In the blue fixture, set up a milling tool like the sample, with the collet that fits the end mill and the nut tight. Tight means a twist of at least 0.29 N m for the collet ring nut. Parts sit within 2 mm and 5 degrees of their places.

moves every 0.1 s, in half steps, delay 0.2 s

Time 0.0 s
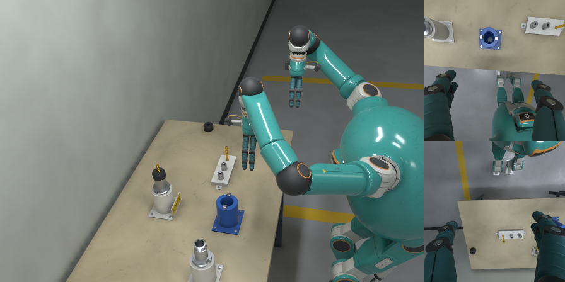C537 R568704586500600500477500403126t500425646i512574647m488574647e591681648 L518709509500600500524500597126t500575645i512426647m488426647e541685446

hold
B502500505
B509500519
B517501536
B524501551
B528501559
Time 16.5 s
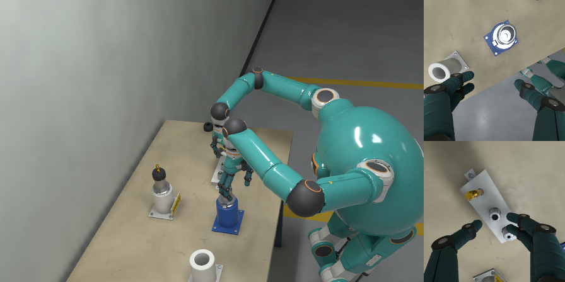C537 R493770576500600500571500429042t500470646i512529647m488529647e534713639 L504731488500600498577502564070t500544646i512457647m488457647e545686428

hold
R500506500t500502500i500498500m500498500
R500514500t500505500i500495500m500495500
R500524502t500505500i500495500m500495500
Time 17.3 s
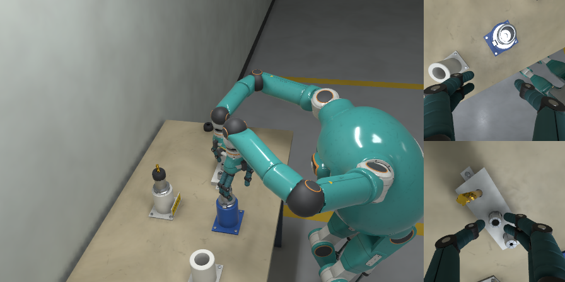C537 R493776577500600500571500429030t500476646i512523647m488523647e534715639 L504731488500600498577502564070t500544646i512457647m488457647e545686428

Rt500505500i500495500m500495500
R500500500t500505500i500495500m500495500
Rt500501500i500495500m500499500
Rt500503499i500498499m500497499
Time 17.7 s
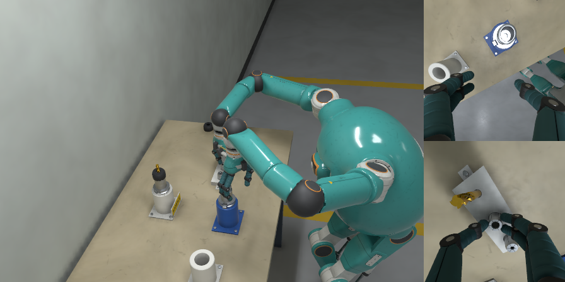C537 R493778577500600500571500429019t500482646i512517647m488518647e534717640 L504731488500600498577502564070t500544646i512457647m488457647e545686428

Rt500508497i500495498m500494498
Rt500512495i500492497m500490497
Rt500510496i500493497m500492497
R500498500
R500486500i500493498 L502494496
R500470498 L506488488
R500446484500496500500e492472486 L513482472
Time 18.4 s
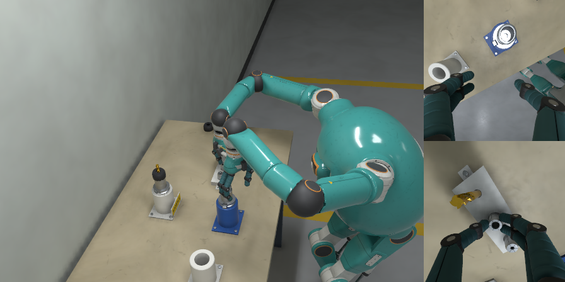C537 R493778577500600500571500429017t500483645i512516646m488517647e534717640 L504731488500600498577502564070t500544646i512457647m488457647e545686428

R499428466500492500500t500510496m500491497 L521482456
R501422444500490500500t500511496i500492497 L527484439502500500500
R500422428500490498500t500512495i500491496m500490496 L530486427
R500426418502488498500t500513495i500490496m500489496 L532486423
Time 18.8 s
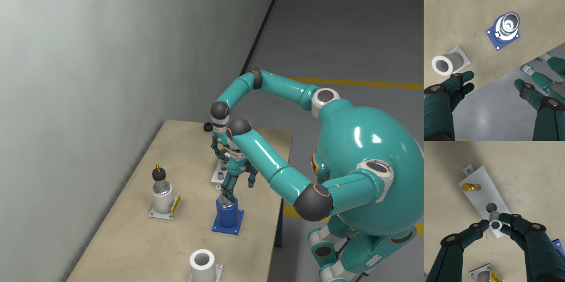C537 R493765572500600500574500432017t500483645i512516647m488517647e533712637 L508728481499600498577502564070t500544646i512457647m488457647e549685423

R500430414500488500500 L534488423
R500434412500488500500i500491497e472464423 L534490423e561504455
R500436412500488500500 L534492423500500498500e563504459
R502438410500488500500 L534494423502500498500e565508461
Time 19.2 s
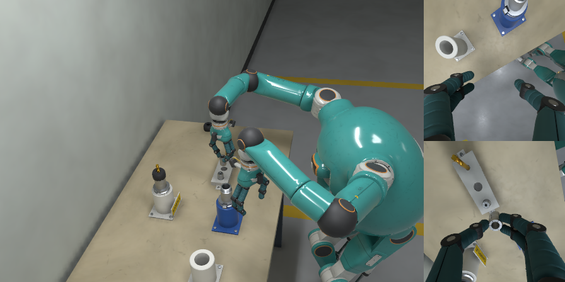C537 R493749554500600500579500439016t500483645i512516646m488517646e525706623 L515725464499600499577501564070t500544646i512457647m488457647e561687411

R502442408500488500500e488458410 L532496425
R500444406500488502500e496450408 L529494435
R500448404498488502500e502460404 L525496445
R500452402498488500500e508468400 L517498464
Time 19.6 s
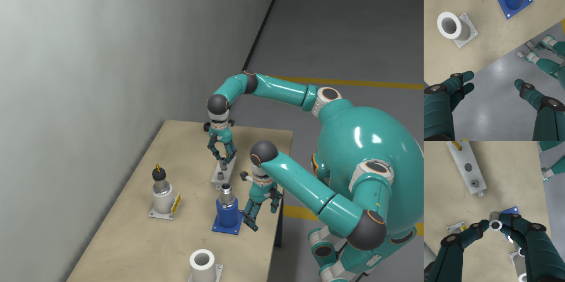C537 R493736534501600501585500447016t500483645i512516646m488517646e521697603 L522723447500600500577500564070t500544646i512457647m488457647e575689403

R500464406500490500500e512476396 L510500478
R500480418500492502500 L504498490
R501504438500492502500
R499518466
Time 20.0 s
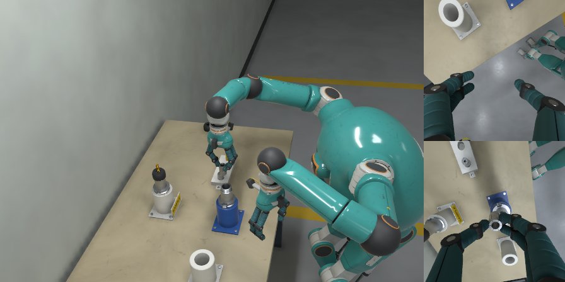C537 R494727513501600501589500454016t500483645i512516646m488517646e522689581 L525723440500600500577500564070t500544646i512457647m488457647e583690399

R500522490
R500516500
R500506500
hold
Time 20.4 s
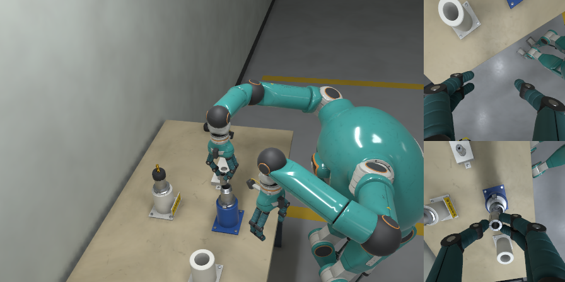C537 R494730506500600501590500457016t500483645i512516646m488517646e523691572 L525723440500600500577500564070t500544646i512457647m488457647e583690399

hold
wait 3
L498500500
hold
hold
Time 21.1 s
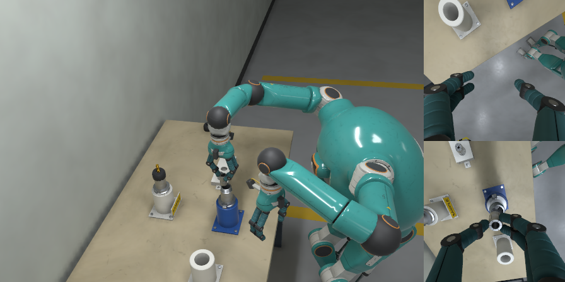C537 R494731506500600501590500457016t500483645i512516646m488517646e523691572 L525723440500600500577500564070t500544646i512457647m488457647e583690399

hold
R506506502498500498500
R510516502
R508526502498500498500
R504532502
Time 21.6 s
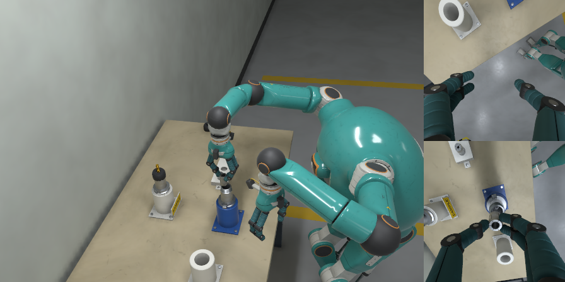C537 R494731506500600500590500457016t500483645i512516646m488517646e523692573 L525723440500600500577500564070t500544646i512457647m488457647e583690399

R502532502
R500528500
R500520500
R502516500
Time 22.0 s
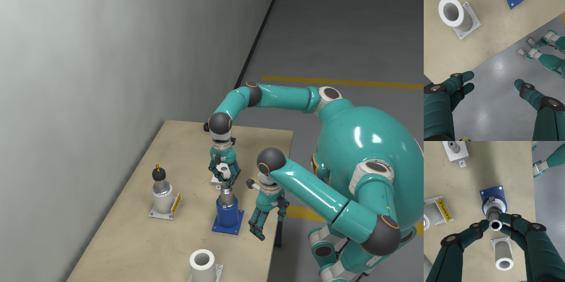C537 R495738507501600499590499457016t500483645i512516646m488517646e521696576 L525723440500600500577500564070t500544646i512457647m488457647e583690399

R500508500
hold
hold
Rt500510497i500493498m500492498
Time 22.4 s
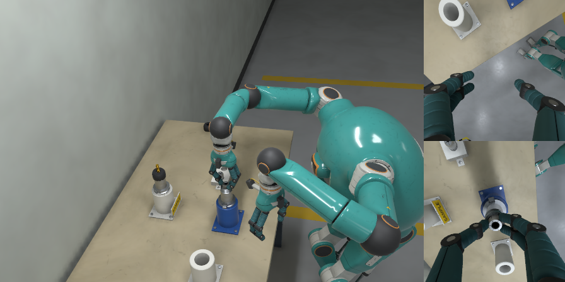C537 R495741507501600499590498457016t500483645i512516646m488517646e520697576 L525723440500600500577500564070t500544646i512457647m488457647e583690399

R500496500t500503499i500498499m500497499
R500484500t500499500i500501500m500501500e504486498
R500472504500498500500t500498500i500502500m500502500e506480502
R501470524500494500500t500498500i500502500m500502500e502482522
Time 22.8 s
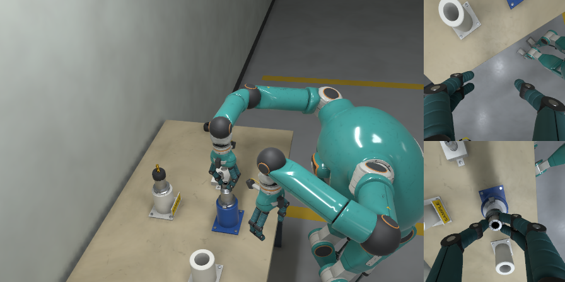C537 R495741507501600499590498457018t500482646i512517646m488517647e520697576 L525723440500600500577500564070t500544646i512457647m488457647e583690399

R499476550500494500500i500502500
R498486578500492500500i500502500
R498496600500490500500t500499500
R500506610500490500500e502506606
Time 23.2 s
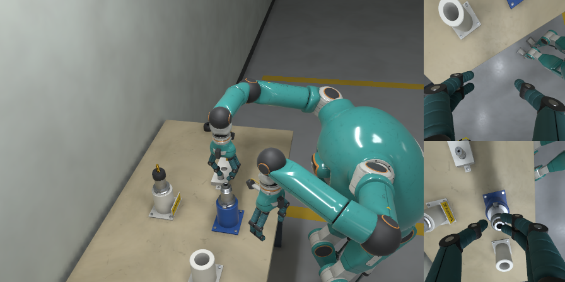C537 R495735514501600499592499460022t500480646i512519647m488519647e521694581 L525723440500600500577500564070t500544646i512457647m488457647e583690399

R500510610500490500500e510508604 L500500500
R498514608502488498500e516512598
R498516608502488498500e522514594
R498520610502490500500e528516591
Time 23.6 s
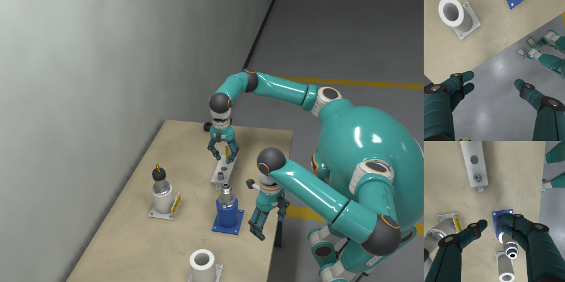C537 R495736538500600499595499468023t500479646i512520647m488520647e521695604 L525723440500600500577500564070t500544646i512457647m488457647e583690399

R498522610502490500500e534516589
R498526606500488500500e540514583
R498530604500488500500
R498534604502490500500
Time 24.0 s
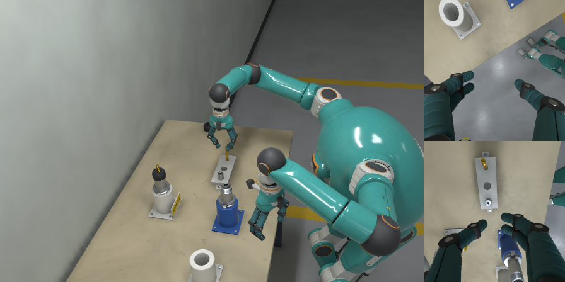C537 R495741562500600500597500476023t500479646i512520647m488520647e528699625 L525723440500600500577500564070t500544646i512457647m488457647e583690399

R500542602502490498500
R500548588502490500500
R500552570502492500500
R499544542500496500500
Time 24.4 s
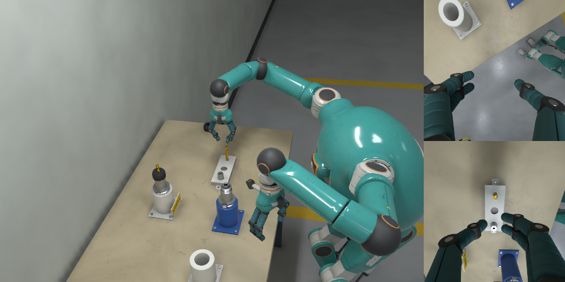C537 R494749585500600500599499484023t500479646i512520647m488520647e538703642 L525723440500600500577500564070t500544646i512457647m488457647e583690399

R500532516
R500518502
R500508500
hold
